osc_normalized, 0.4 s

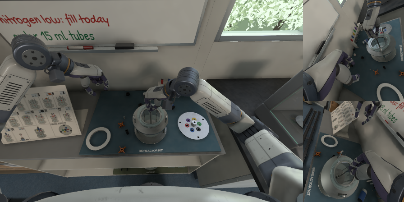R 444 -2 1006, -2 6 -100, 49 87 4, 0, tips 15 43 123, 24 52 126, 6 49 124, -10 43 56, -22 42 51. L 472 217 1096, 1 0 -100, -65 76 -1, 21, tips 14 -22 124, 15 -72 126, 6 -44 74, -10 -40 66, -22 -39 60. Base. Head 0 50. Camera 127 0 1439, 64 0 -77, 0 -100 0

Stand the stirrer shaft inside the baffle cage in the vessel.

[-0.005, -0.002, -0.084, 0.000, 0.007, 0.000, 1.00, 0.000, 0.000, 0.000, 0.000, 0.000, 0.000, 0.000, 0.000, 0.000, 0.000, 0.000, 0.000, 0.000, 0.000, 0.000, 0.000, 0.000, 0.000, 0.000, 0.000, 0.000, 0.56, 0.000, 0.000, 0.000, 0.000, 0.000, 0.000, 0.000, 0.000, 0.000, 0.000, 0.000, 0.000, 0.000, 0.000, 0.000, 0.000, 0.000, 0.000, 0.000, 0.000]
